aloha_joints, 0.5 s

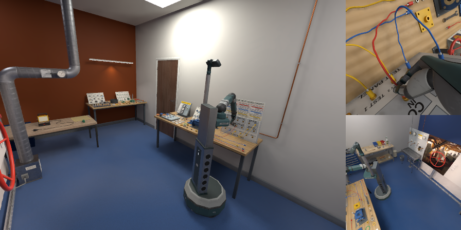R joints -37 65 78 19 -97, 581 352 966, 62 -28 -73, -40 69 -60, 0, tips 19 36 125, 18 52 126, 7 45 64. Torso joints 855. Base. Camera -884 -1441 1711, 24 93 -28, 97 -23 5
[-0.650, 1.127, 1.366, 0.326, -1.693, 0.00, 0.019, 0.036, 0.125, 0.018, 0.052, 0.126, 0.007, 0.045, 0.064, 0.855, 0.000, 0.000, 0.000]

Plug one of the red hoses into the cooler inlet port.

[-0.644, 1.142, 1.326, 0.331, -1.704, 0.00, 0.016, 0.045, 0.122, 0.018, 0.043, 0.123, 0.007, 0.044, 0.067, 0.855, 0.000, 0.000, 0.000]
